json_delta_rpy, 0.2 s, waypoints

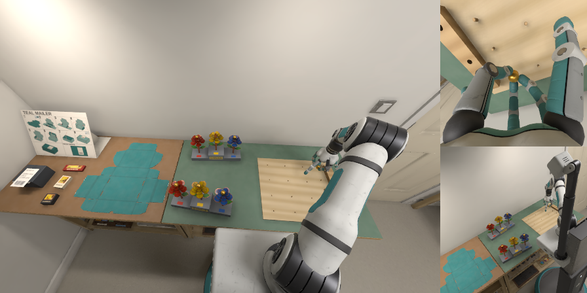R 588 -350 82, 0 0 -100, 98 20 0, 17, tips 0 -15 146, 95 -31 142, 10 13 147, -10 14 146, -98 -32 141. Base. Camera 20 189 895, 64 4 -76, 6 -100 0

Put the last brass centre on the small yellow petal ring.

{"arm": {"position": {"x": 9.2, "y": 50.0, "z": 17.5}, "rotation": {"roll": 0.3, "pitch": 0.3, "yaw": -7.9}, "grip": 0.01, "thumb": {"thumb_x": 0.0, "thumb_y": 4.1, "thumb_z": -2.2}, "index": {"index_x": -0.5, "index_y": 0.1, "index_z": 0.3}, "middle": {"middle_x": -2.3, "middle_y": -3.6, "middle_z": -2.3}, "ring": {"ring_x": 2.6, "ring_y": -3.0, "ring_z": -1.9}, "little": {"little_x": -3.5, "little_y": -1.0, "little_z": -2.3}}}
